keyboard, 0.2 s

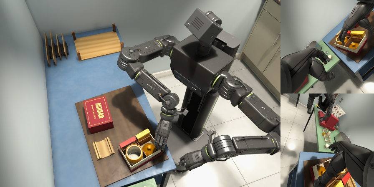R 124 988 483, 2 100 -2, -33 -2 -94, 81, tips 13 -17 100, 18 96 101, 3 96 102, -11 96 99, -23 93 82. L 211 944 351, -2 100 8, 98 0 20, 35, tips 13 -15 105, 20 -64 106, 5 -63 106, -8 -33 56, -17 -33 50. Base. Camera 1163, 0 79 61, 100 0 0

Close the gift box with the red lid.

B -4 -25 3.5
